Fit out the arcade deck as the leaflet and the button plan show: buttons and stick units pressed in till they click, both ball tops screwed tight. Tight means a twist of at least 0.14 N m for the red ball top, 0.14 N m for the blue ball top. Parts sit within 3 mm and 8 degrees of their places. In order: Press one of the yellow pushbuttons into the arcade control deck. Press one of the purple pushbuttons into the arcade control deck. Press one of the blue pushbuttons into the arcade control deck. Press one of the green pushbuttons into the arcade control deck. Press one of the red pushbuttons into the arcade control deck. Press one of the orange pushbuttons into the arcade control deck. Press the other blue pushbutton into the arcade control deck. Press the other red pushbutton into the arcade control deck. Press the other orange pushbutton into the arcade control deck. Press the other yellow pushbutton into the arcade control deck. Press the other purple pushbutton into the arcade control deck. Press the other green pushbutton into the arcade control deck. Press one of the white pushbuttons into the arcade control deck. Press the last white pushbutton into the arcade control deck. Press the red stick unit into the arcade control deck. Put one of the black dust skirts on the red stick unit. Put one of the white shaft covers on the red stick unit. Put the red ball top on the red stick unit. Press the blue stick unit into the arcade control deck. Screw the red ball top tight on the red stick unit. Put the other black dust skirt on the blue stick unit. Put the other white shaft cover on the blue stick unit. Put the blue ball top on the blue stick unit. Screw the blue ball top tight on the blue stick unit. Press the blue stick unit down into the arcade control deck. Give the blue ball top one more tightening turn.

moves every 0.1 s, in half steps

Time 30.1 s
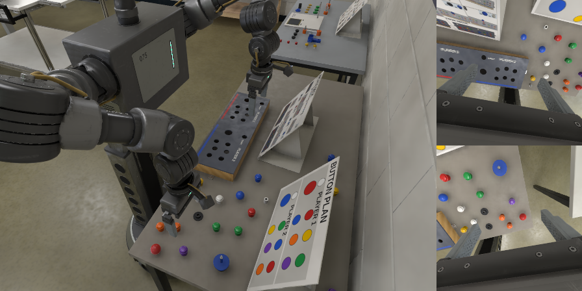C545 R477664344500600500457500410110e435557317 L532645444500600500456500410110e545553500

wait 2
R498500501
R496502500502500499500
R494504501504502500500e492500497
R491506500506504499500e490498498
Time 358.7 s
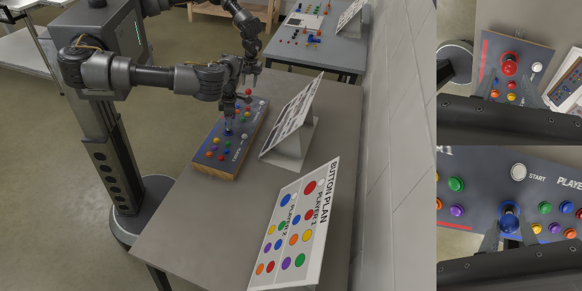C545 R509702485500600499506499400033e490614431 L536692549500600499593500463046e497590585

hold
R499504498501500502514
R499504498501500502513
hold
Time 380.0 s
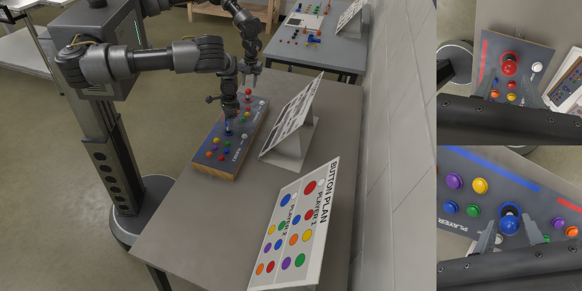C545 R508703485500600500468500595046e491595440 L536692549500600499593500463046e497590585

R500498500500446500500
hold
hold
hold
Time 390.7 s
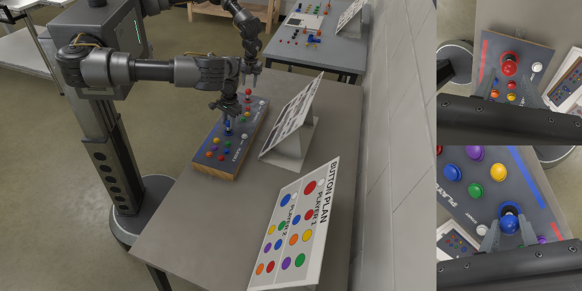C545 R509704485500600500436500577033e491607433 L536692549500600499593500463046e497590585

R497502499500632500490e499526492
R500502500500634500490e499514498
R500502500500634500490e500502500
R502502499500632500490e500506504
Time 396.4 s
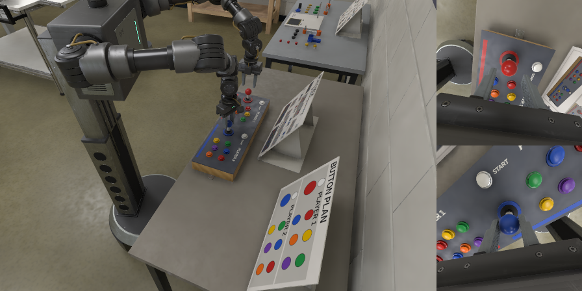C545 R509704485500600500430500429033e491595440 L536692549500600499593500463046e497590585

R497500499500500500490
R497500499500524500490
R497502499500568500490
R499502498500606500500
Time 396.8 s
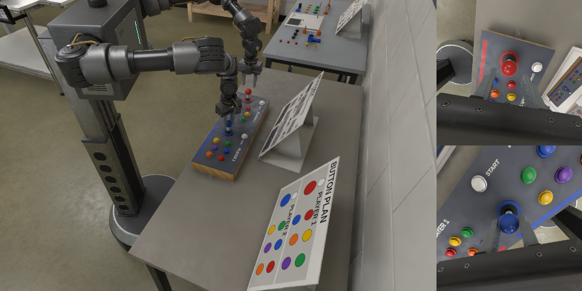C545 R509704485500600500414500448033e491597439 L536692549500600499593500463046e497590585

R501504497500624500500
R499504498500630500500
R499504498500632500500
R499504498500630500500
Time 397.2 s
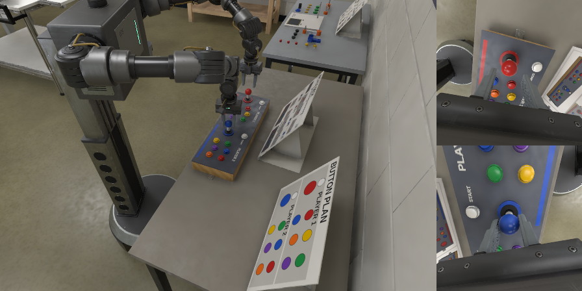C545 R509704485501600500403501525034e491603435 L536692549500600499593500463046e497590585

R497502499499630503500
R497502499501630502500
R497502499500630500500
R497502499500630500500e498524496
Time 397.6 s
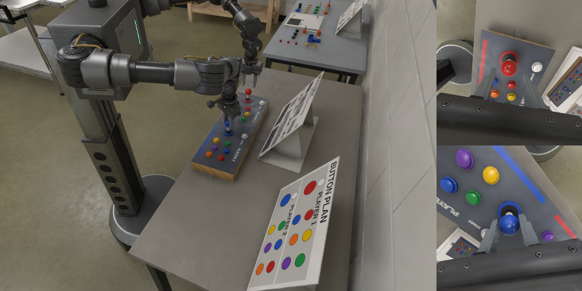C545 R509704485501600500452500588034e491610432 L536692549500600499593500463046e497590585

R498502501500632500500e499514503
R500502500500630500500e500500500
R500502500500628500500e501498502
R500502500500630500500e500500500
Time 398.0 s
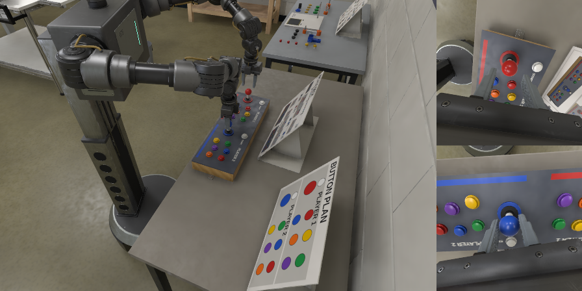C545 R508704485500600500532500595033e491611432 L535692549500600499593500463046e497590585

R500502500500630500500e499502503
R499500498500630500500e500504500
R499500498500632500490e501500502
R501500497500630500490e501506502
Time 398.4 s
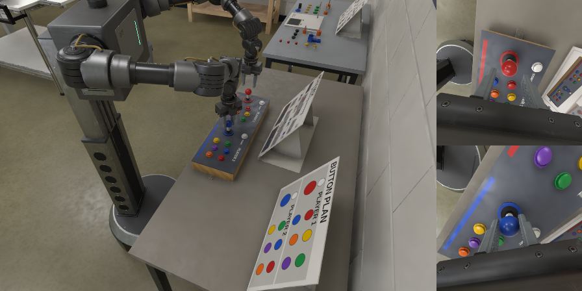C545 R509704485501600500591499542034e491611432 L536693549500600499593500463046e497590585

R500500496498630501490e500500504
R499500498500630500490e499504498
R499500498500628500490e500498500
R498500501500628500490e498504496
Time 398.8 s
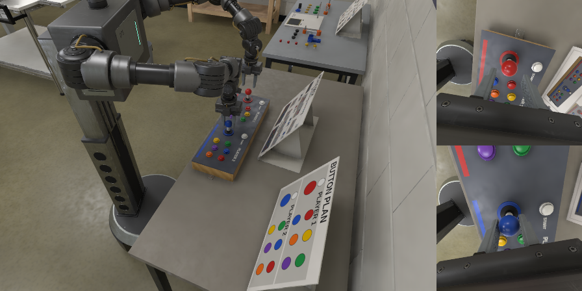C545 R509704485500600500593500463034e491611432 L536692549500600499593500463046e497590585

R497500499501630502490e500500500
R498500501500612500490
R498500501500578500490
R500500500500544500490
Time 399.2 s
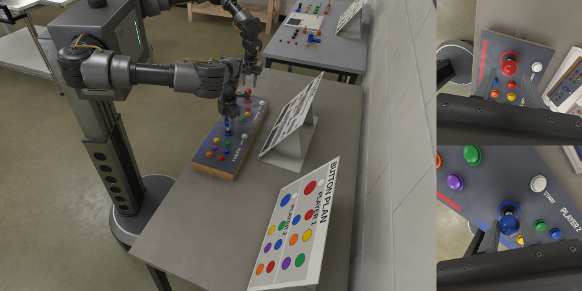C545 R509704485500600500553500415034e490612432 L536692549500600499593500463046e497590585

R500500500500520500490
R500500500500508500490
hold
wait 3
R500500500500504500514 L499488512500500500514
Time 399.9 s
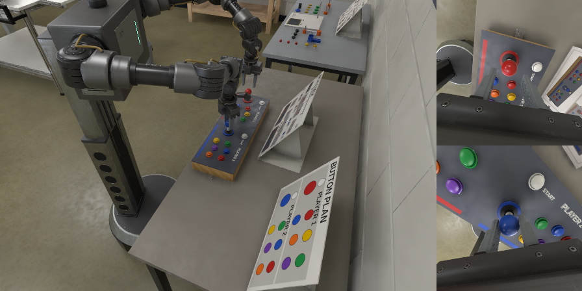C545 R509704485500600500550500413033e490613432 L536692549500600499593500463046e497590585

R500500500500504500513 L496474526
L493454547
L488440562
L487428574
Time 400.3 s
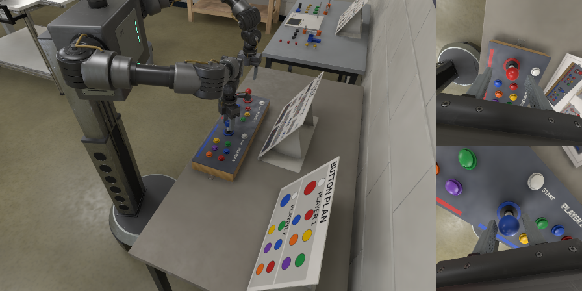C545 R509704485500600500549500413046e490613432 L534683558500600499593499463060e494584592

R498496501e501492502 L486424576
R498480501e504472500 L487422578e462464563
R499460498500500500514e505448498 L488424576e461468559
R497438488e507422490 L489430573
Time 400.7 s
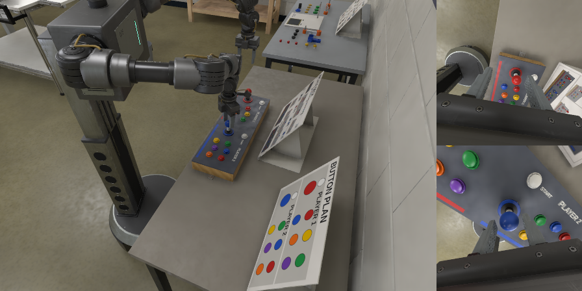C545 R509700485500600500549500413053e491608432 L532669573500600499593499463060e486576604

R493422475e505416472 L489436564503500501500
R483418448e501424438 L490450551
R476422426e495428419 L492464532
R472430407e487424407 L498482514
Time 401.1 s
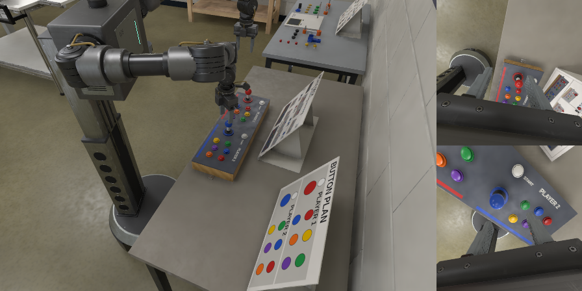C545 R505685475501600500549499413060e491594423 L530660582500600500593500463060e480571611

R472436403e481430408 L501492502500500500500
R471444406e476444406
R473450416
R478462435
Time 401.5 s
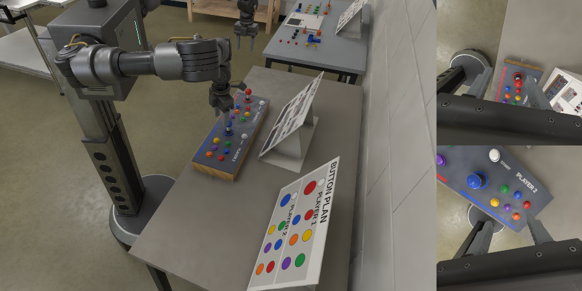C545 R500674458501600500549500413060e487582405 L530660582500600500593500463060e480570611

R485474452
R493486475
R498494490
hold
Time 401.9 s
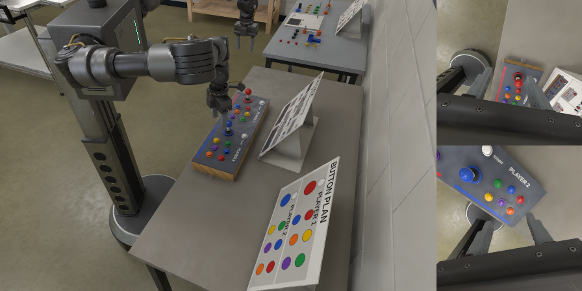C545 R499672453500600500549500413060e484579399 L530660582500600500593500463060e480570611

hold
hold
hold
hold
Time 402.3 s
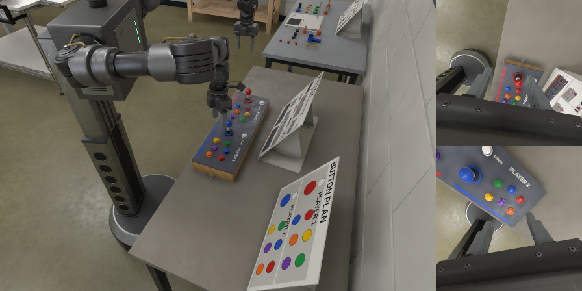C545 R498672453500600500549500413060e484579399 L530660582500600500593500463060e480570611

L500500500
hold
hold
R500500500
hold
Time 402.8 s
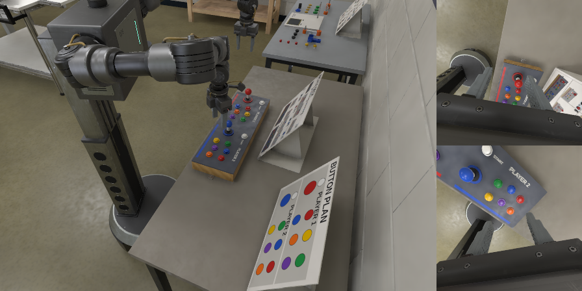C545 R499672453500600500549500413060e484579399 L531660582500600500593500463060e480570611

hold
hold
hold
hold
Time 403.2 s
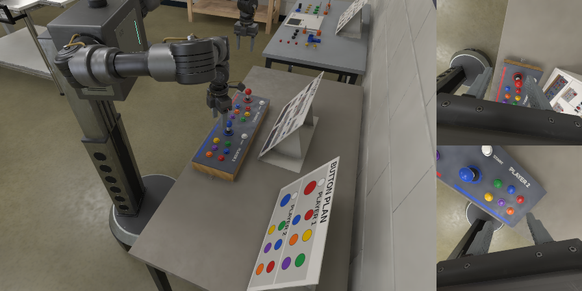C545 R499672453500600500549500413060e484580399 L531660582500600500593500463060e480570611

done
